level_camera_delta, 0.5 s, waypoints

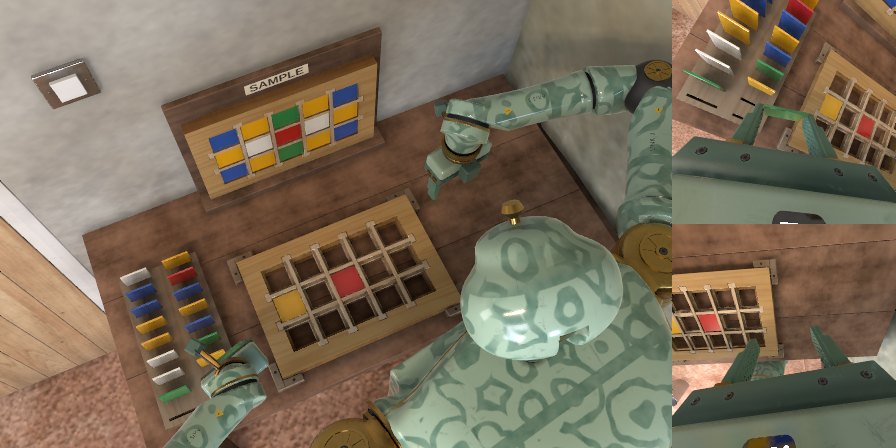R 195 1159 623, -1 100 0, 84 1 54, 72. L -216 1243 308, -19 86 47, 79 -15 60, 55. Base. Camera 1384, -2 91 42, 100 2 0

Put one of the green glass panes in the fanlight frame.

R500500500 L600490553476443438490 B500500500
